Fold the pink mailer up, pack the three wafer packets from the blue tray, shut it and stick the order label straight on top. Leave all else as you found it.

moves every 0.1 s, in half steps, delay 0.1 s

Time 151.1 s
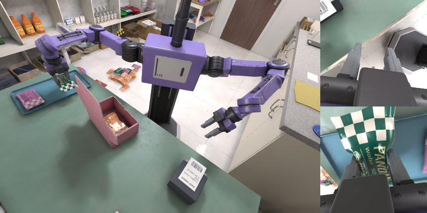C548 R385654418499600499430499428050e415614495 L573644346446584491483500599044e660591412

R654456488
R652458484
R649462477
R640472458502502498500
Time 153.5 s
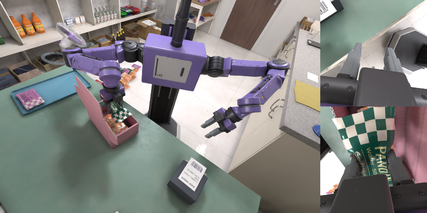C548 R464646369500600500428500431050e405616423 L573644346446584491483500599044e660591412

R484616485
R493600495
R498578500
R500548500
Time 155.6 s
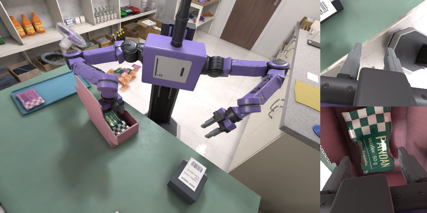C548 R462656367500600500428500431087e405621426 L573644346446584491483500599044e660591412

R414474592502498500500
R400498608
R392508616e494444702
R392512618e520442706
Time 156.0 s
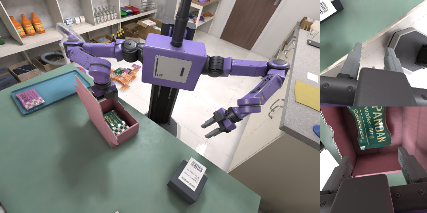C548 R449649381500600500428500430087e400611450 L573644346446584491483500599044e660591412

R392512618e540456705
R392514618500498500500e562468694
R390514618e579480681
R390514620e590498662
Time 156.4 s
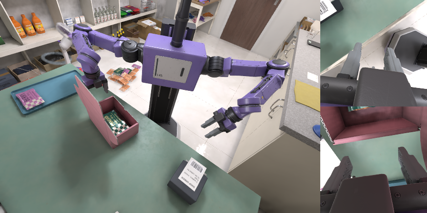C548 R433651398500600500429500430087e407605481 L573644346446584491483500599044e660591412

R389514614
R386514603
R379514574502498500500
R369516536
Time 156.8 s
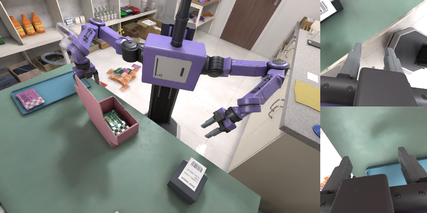C548 R416653414500600499429499430087e419607499 L573644346446584491483500599044e660591412

R358516500
R351516472
R347516457
R345514453
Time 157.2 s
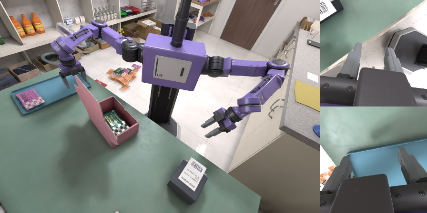C548 R398655416501600500430500429087e417609497 L573644346446584491483500599044e660591412

R346514451500498502500
R346514451
R346514449
R346514449499498504500
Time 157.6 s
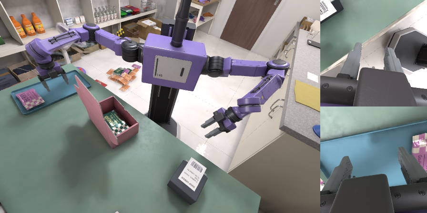C548 R375657408502600500430501428087e408610484 L573644346446584491483500599044e660591412

R346514449
R346514449
R371512459
R413508472
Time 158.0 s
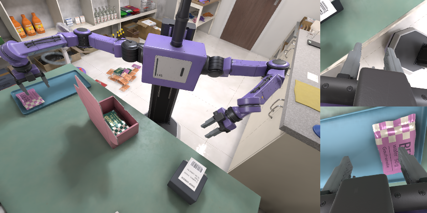C548 R352659400502600500431501428087e402612467 L573644346446584491483500599044e660591412

hold
hold
hold
hold
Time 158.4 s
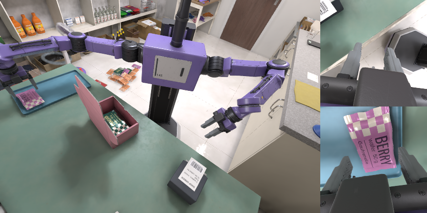C548 R342660397501600500431500428087e400612456 L573644346446584491483500599044e660591412

hold
R498532502502492500503
R498558502500486500500
R497572504
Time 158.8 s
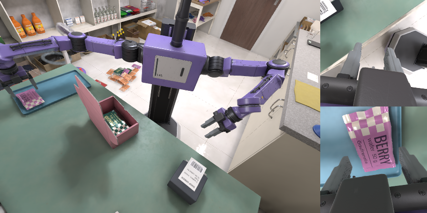C548 R341660397500600500431500427090e400612456 L573644346446584491483500599044e660591412

R498566502500492500500
R500556502
R500546500
R500532500
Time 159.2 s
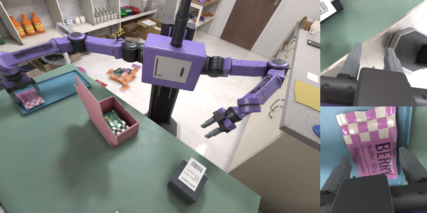C548 R341671397500600500435500424090e400613456 L573644346446584491483500599044e660591412

R500518500
hold
hold
hold
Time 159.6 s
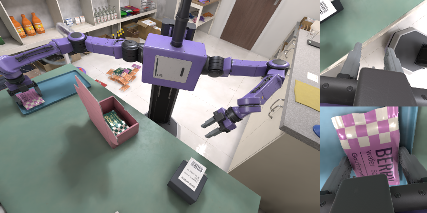C548 R341674397500600500435500424090e400613456 L573644346446584491483500599044e660591412

hold
R500502500
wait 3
R500502500500500500462
hold
hold
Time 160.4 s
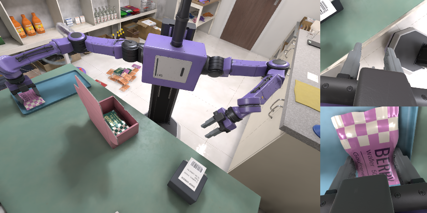C548 R341674397500600500435500424056e400613456 L573644346446584491483500599044e660591412

R498502500500500500497
hold
hold
hold
hold
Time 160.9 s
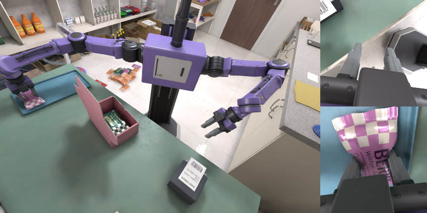C548 R341674397500600500435500424051e400613456 L573644346446584491483500599044e660591412

R500486502
R500458502
R511430506
R537412512
R571416524
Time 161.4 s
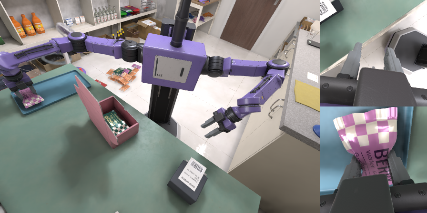C548 R342667397500600500435500424051e400613459 L573644346446584491483500599044e660591412

R604432535500502500500
R627448544
R640456551500504498500
R646460552
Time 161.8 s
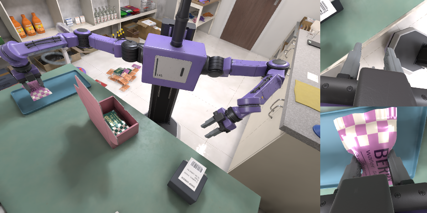C548 R356658402499600499435499424051e403612470 L573644346446584491483500599044e660591412

R650462552502504498500
R650462552
R650462552502504498500
R649462554
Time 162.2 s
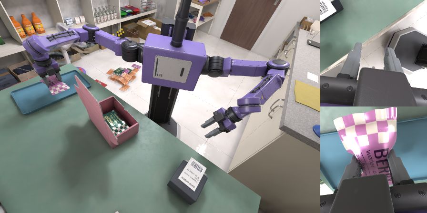C548 R381651411498600500433499425051e411611489 L573644346446584491483500599044e660591412

R650462552501504496500
R649466546
R647468533501504496500
R639476504
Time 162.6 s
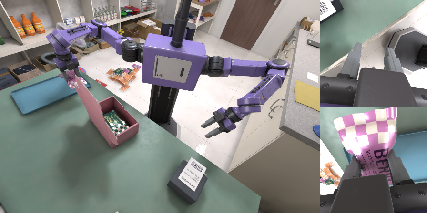C548 R403646418499600499432498427050e419607499 L573644346446584491483500599044e660591412

R631486464
R623496428503502496500
R619502403503504496500
R616504393
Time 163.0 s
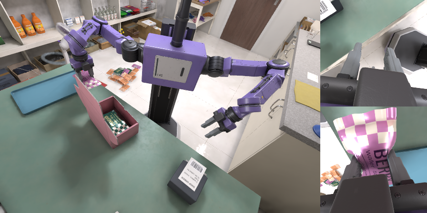C548 R420644413499600500431499428050e418603498 L573644346446584491483500599044e660591412

R617506387
R617506387498504498500e419536319
R618506385e434556301
R616504385e454568290
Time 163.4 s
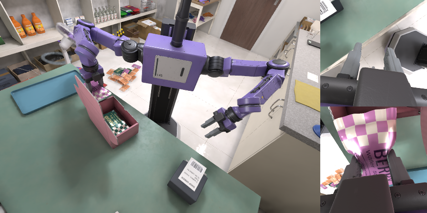C548 R439645395499600501429500429050e403605468 L573644346446584491483500599044e660591412

R616504385498504498500e481562286 Le500500500
R616504385e505550292
R618504385498504500500e528540302
R601502403e536524338
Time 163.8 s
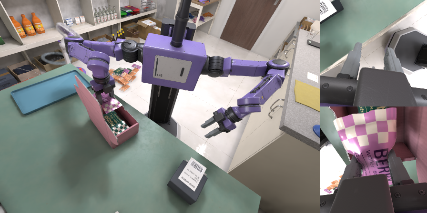C548 R454645380500600501428501430050e400612444 L573644346447584491483500599044e660591412

R569502436
R536500467
hold
hold
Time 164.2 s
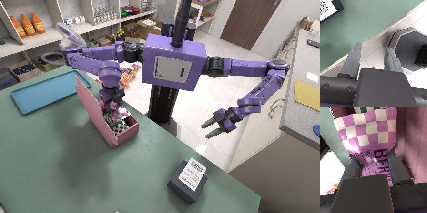C548 R464646369499600500428500431050e405615424 L573644346446584491483500599044e660591412

hold
hold
hold
R491532491
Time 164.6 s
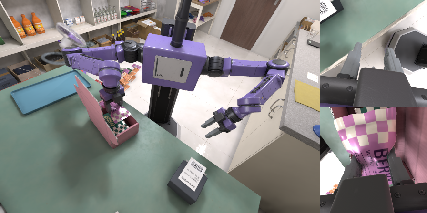C548 R464646369500600500428500431050e405615424 L573644346446584491483500599044e660591412

R483562481
R481588481
R486592486e497540516
R493578495
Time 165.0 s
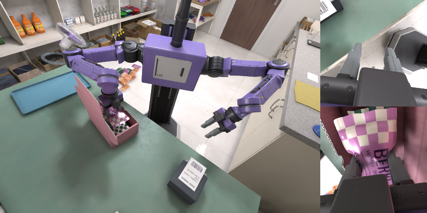C548 R462656367500600500428500431050e405619425 L573644346446584491483500599044e660591412

R498560500
R500536500
hold
hold
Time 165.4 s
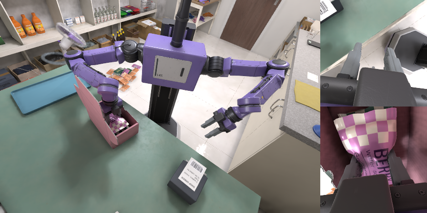C548 R462664366500600500428500431050e405622426 L573644346446584491483500599044e660591412

hold
hold
R500498502500500500537
hold
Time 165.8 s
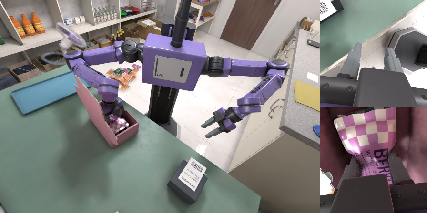C548 R462664366500600500428500431053e405622426 L573644346446584491483500599044e660591412

hold
R500500500
R500494500
R502468500
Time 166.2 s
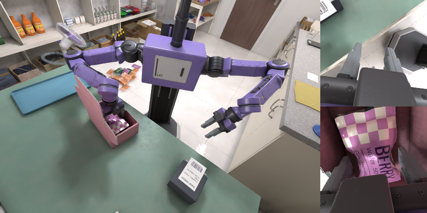C548 R462664367500600500428500431087e405622427 L573644346446584491483500599044e660591412

R504436503
R506410503
R505402505e505466481
R504424503
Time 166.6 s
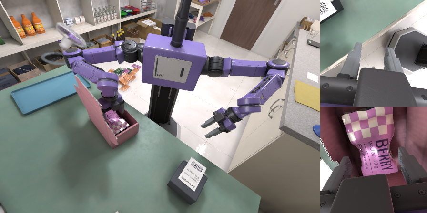C548 R462653367500600500428500431087e405618425 L573644346446584491483500599044e660591412

hold
R500482500
hold
hold
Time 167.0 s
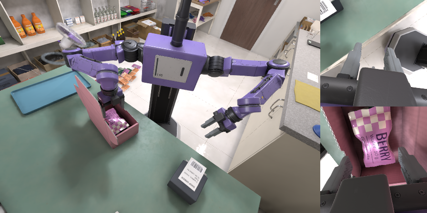C548 R463647367500600500428500431087e405616424 L573644346446584491483500599044e660591412

hold
hold
R500494500 L500492500
R500480500e500480500 L500480500e500484500
R500462500e500462500 L500462500e500466500
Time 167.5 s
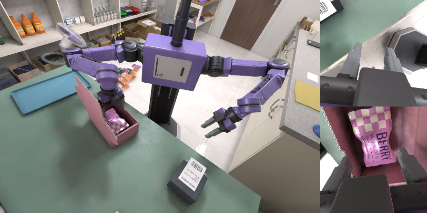C548 R463647367500600500428500431087e405616423 L573644346446584491483500599044e660591412

R500444500e500446500 L500444500e500448500
R500430502e500434500 L500430500e500438502
R500432502e500438500 L500432500e500440502
R500436500e500440500 L500436500e500442502
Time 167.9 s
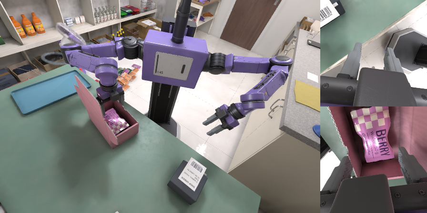C548 R463639367500600500428500431087e405607423 L573636346446584491483500599044e660582412

R500446500e500446500 L500446500e500446500
R500446500e500446500 L500446500e500446500
R500446500e500446500 L500446500e500446500
R500448500e500448500 L500448502e500446500
